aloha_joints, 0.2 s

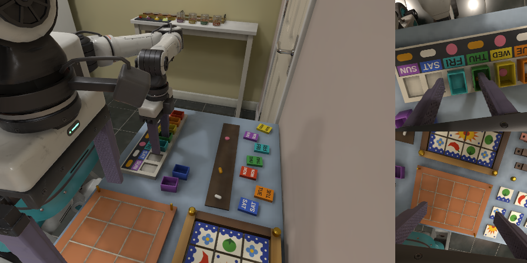R joints 123 52 -82 118 -55 108 -107, 318 -209 224, 0 0 -100, 0 -100 0, 128. L joints 88 49 -82 137 -86 96 81, 297 164 32, 0 1 -100, 13 99 1, 65. Torso joints 240. Base. Camera 474 -357 504, -9 78 -62, 99 14 3
[1.537, 0.848, -1.423, 2.395, -1.498, 1.675, 1.418, 0.51, 2.143, 0.909, -1.440, 2.066, -0.959, 1.888, -1.861, 1.00, 0.240, 0.000, 0.000, 0.000]

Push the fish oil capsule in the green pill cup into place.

[1.531, 0.855, -1.423, 2.414, -1.497, 1.670, 1.430, 0.51, 2.143, 0.908, -1.440, 2.064, -0.958, 1.888, -1.861, 1.00, 0.239, 0.000, 0.000, 0.000]
